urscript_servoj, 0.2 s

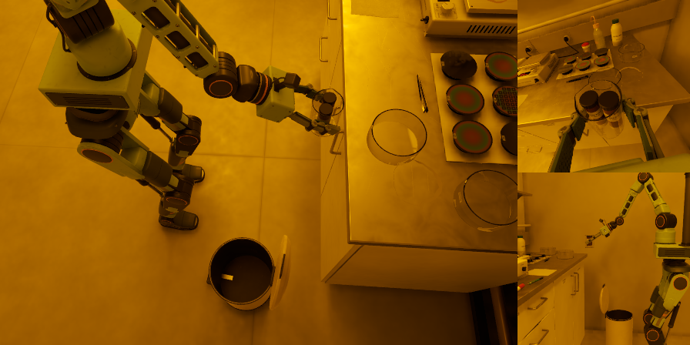R joints 50 28 27 130 141 30 6, 584 -136 1032, 82 9 -56, 10 -99 0, 68. Torso joints 410. Camera 473 -618 1772, -5 40 -91, 100 7 -3
servoj([0.8721, 0.4932, 0.4625, 2.2749, 2.4534, 0.5170, 0.1108])
rq_move(130)
set_torso([0.410])

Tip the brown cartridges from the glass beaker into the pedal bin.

servoj([0.9697, 0.4896, 0.4511, 2.3280, 2.4162, 0.5646, 0.0988])
rq_move(165)
